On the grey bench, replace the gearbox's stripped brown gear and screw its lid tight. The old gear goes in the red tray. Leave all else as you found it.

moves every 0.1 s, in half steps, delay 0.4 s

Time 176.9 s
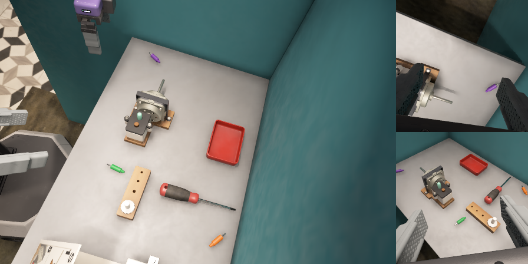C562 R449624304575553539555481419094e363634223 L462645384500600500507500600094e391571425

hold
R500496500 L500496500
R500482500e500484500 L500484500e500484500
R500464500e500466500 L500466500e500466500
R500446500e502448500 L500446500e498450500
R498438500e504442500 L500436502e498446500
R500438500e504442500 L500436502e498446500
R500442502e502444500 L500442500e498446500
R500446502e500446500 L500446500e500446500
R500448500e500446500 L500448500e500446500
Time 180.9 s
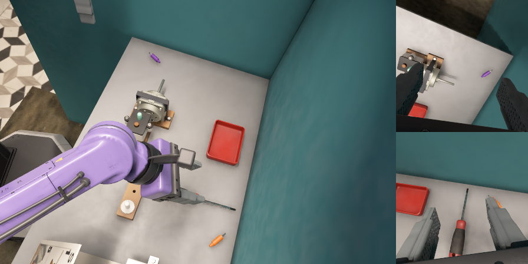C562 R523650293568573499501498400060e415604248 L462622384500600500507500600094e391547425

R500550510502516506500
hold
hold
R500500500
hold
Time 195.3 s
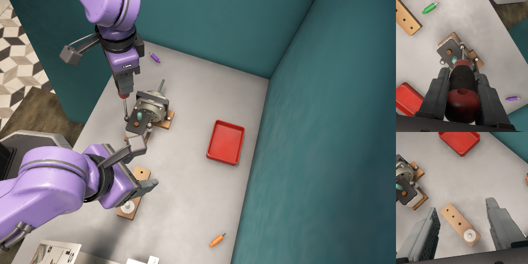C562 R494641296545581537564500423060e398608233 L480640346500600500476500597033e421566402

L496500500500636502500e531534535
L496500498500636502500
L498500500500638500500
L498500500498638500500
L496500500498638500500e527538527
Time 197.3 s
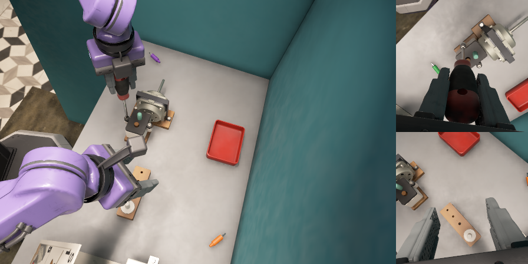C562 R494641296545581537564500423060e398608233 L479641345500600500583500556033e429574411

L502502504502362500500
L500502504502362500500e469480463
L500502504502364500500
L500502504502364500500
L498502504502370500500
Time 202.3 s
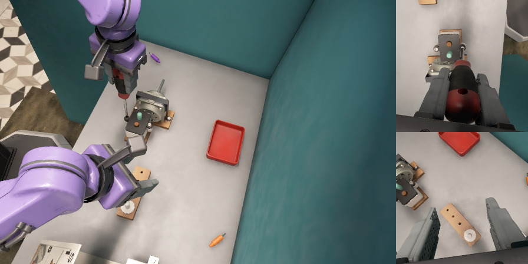C562 R494641296545581537564500423060e398608233 L480640346500600500413500549032e415564395

L500492500500590500500e525508533
L500498498500622500500
L502498498500634500500
L500500496500636502500
L500498496500636502500
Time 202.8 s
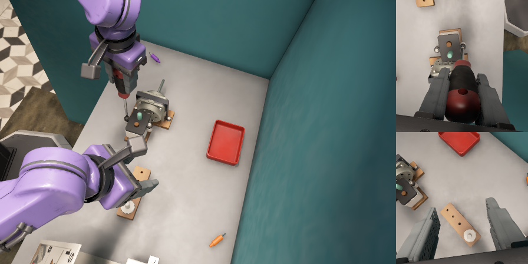C562 R494641296545581537564500423060e398608233 L480640346500600500425500566032e417564398

L498498496498636502500e533526539
L498498498498636500500
L498500500498638500500
L496500500500638500500e531530533
L496500498500638500500
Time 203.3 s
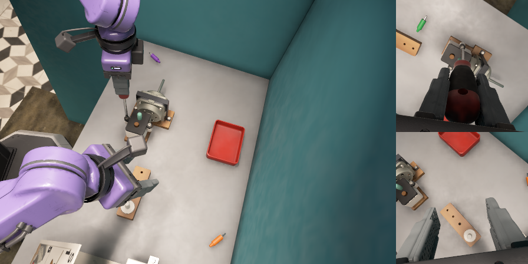C562 R494641296545581537564500423060e398608233 L480640345500600500516500599032e423568405

L496500498500636500500
L496500500500636500500e527538527
L496498502500636500500
L496498502500636500500
L498500502498630500500e525540523
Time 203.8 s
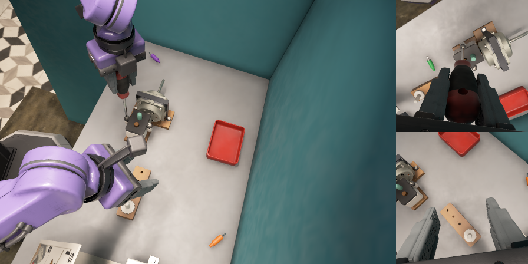C562 R494641296545581537564500423060e398608233 L479640345500600500592500538032e430575412

L498506502500592500500
L498510500500542500500
L500508500500470500500
L500504498500414500500
L502502498500378500500e479466481
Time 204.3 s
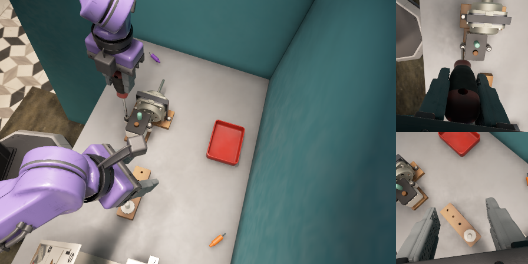C562 R494641296545581537564500423060e398608233 L479640345500600500585500447032e435583417

L502502498502366500500
L504502500502364500500
L504502500502362500500e475466473
L504502502502362500500
L502502502502362500500
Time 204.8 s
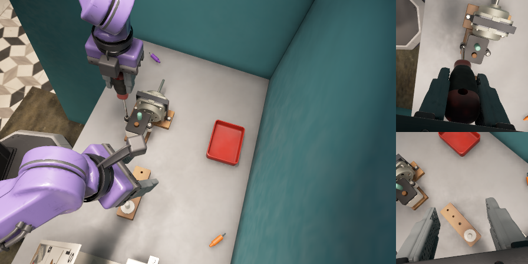C562 R493641296545581537564500423060e398608233 L479641345500600500600500499032e432578415

L502502504500364500500
L502502504502364500500e471474469
L502502504502364500500
L500502504502364500500
L500502504502362500500
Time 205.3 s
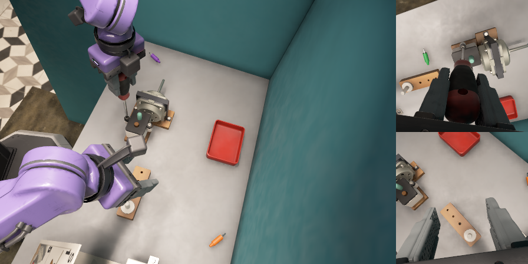C562 R494641296545581537564500423060e398608233 L480640345500600500554500584032e427571408

L500502504502362500500
L500502504502362500500e469484461
L498502504502372500500
L498498504502408500500
L500492502502460500500
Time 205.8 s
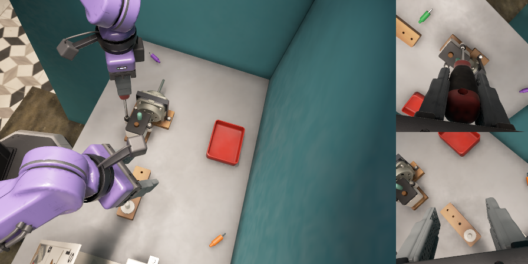C562 R494641296545581537564500423060e398608233 L480640346499600500457500590032e420566401

L500492502502530500500
L500492500502586500500
L500498498500622500500e529514537
L500498496498634500500
L500500496498636500500
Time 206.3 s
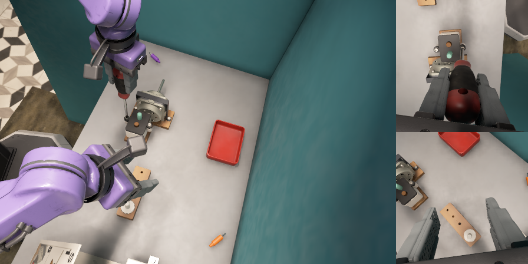C562 R494641296545581537564500423060e398608233 L480640346500600500416500555032e416564396

L500498496498636500500
L498498498500636500500e533526537
L498498498500638500500
L498500498500638500500
L498500498500636500500
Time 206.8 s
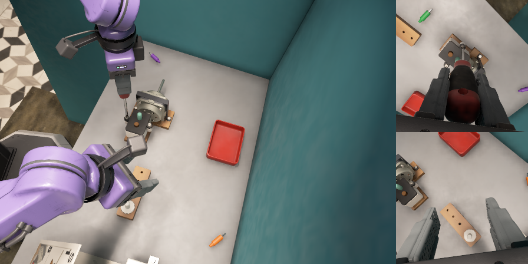C562 R494641296545581537564500423060e398608233 L480640345500600500495500600032e422567404

L496500498500636500500e529532529
L496500500500636500500
L496500500500638500500
L496500502500636500500e527538527
L496500502500636500500
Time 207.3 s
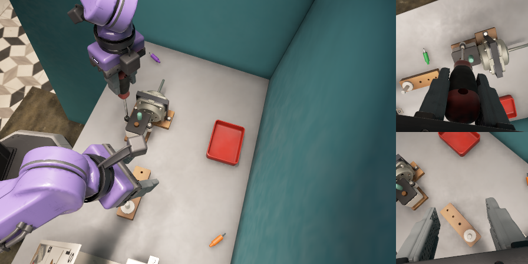C562 R494641296545581537564500423060e398608233 L479639345500600500582500557032e429573411

L496500502500630500500
L498504502500592500500
L498508500500542500500
L500508500500470500500e500500498
L500504498500414500500e490482488
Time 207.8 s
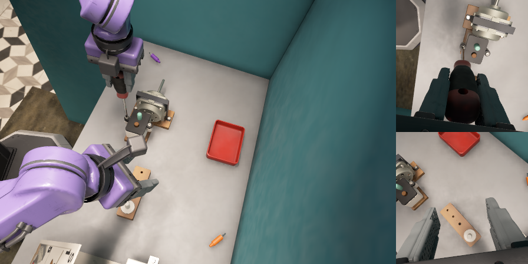C562 R494641296545581537564500423060e398608233 L479640345500600500592500461032e434581416

L502502498500378500500
L502502498500366500500
L504502498500364500500e475464475
L504502500500364500500
L504502502500362500500
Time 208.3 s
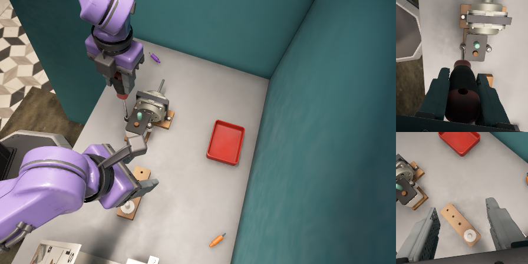C562 R494641296545581537564500423060e398608233 L479640345500600500595500469032e435582417

L504502502500362500500
L502502502502362500500e473470469
L502502502502364500500
L502502504502364500500
L502502504500364500500
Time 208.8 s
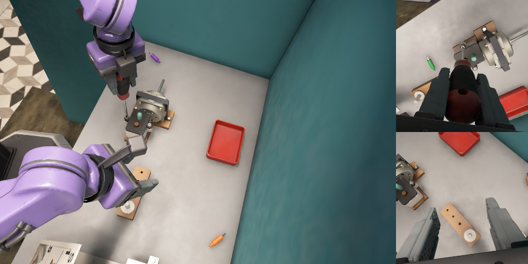C562 R494641296545581537564500423060e398608233 L479640345500600499570500572032e428572410

L500502504502362500500
L500502504502362500500e469484463
L498502504502362500500
L498502504502372500500
L498502504502408500500
